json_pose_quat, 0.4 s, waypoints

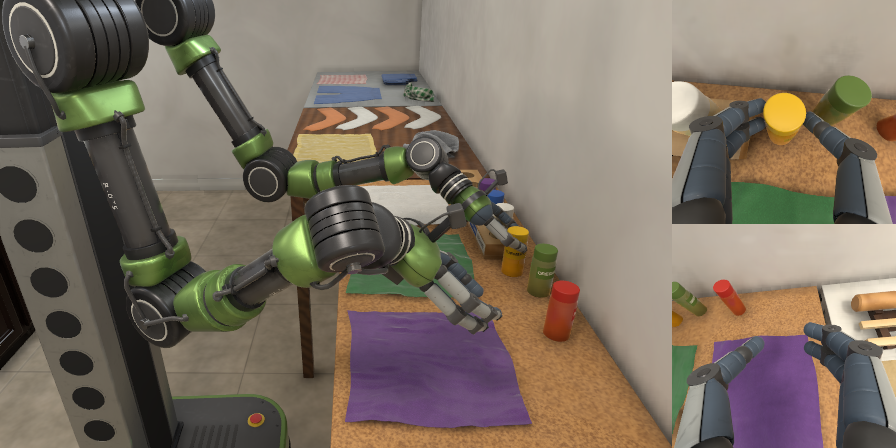R 568 -340 985, 77 -5 -64, -6 -100 0, 44, tips 0 -31 145, 12 30 147, -12 30 147. L 742 -17 898, 77 -5 -64, -6 -100 0, 39, tips 0 28 146, 12 -27 147, -12 -28 147. Base. Camera 378 -862 1369, 1 89 -45, 100 -3 -2
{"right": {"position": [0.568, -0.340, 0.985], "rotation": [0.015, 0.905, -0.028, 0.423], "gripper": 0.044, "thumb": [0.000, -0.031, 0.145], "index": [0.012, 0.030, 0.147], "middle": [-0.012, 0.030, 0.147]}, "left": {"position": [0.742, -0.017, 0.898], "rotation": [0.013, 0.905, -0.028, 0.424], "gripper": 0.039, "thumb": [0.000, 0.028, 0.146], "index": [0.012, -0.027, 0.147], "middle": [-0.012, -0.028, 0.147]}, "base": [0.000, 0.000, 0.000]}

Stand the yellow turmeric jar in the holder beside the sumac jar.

{"right": {"position": [0.568, -0.340, 0.986], "rotation": [0.015, 0.905, -0.028, 0.424], "thumb": [0.000, -0.030, 0.145]}, "left": {"gripper": 0.021, "thumb": [0.000, 0.015, 0.142], "index": [0.012, -0.018, 0.145], "middle": [-0.012, -0.018, 0.145]}}
